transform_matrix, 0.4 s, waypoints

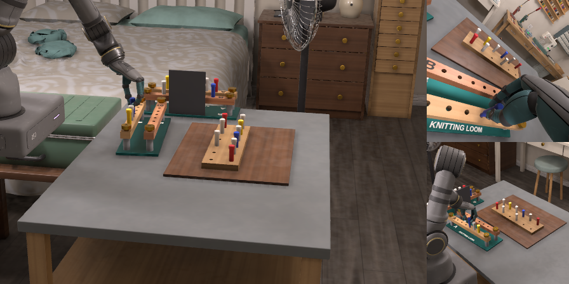R 360 200 105, 0 0 -100, 92 -39 0, 4, tips 13 32 105, 18 48 105, 3 49 105. Base. Camera 834 -1588 662, -13 93 -34, 99 15 2
matrix: 0.391 0.921 -0.003 0.360 0.921 -0.391 -0.002 0.200 -0.003 -0.002 -1.000 0.105; gripper: 0.004; thumb: 0.013 0.032 0.105; index: 0.018 0.048 0.105; middle: 0.003 0.049 0.105
base: 0.000 0.000 0.000

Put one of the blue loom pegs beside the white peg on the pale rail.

matrix: 0.391 0.921 -0.003 0.361 0.921 -0.391 -0.001 0.200 -0.002 -0.002 -1.000 0.099; gripper: 0.000; thumb: 0.013 0.038 0.103; index: 0.018 0.044 0.104; middle: 0.003 0.046 0.104
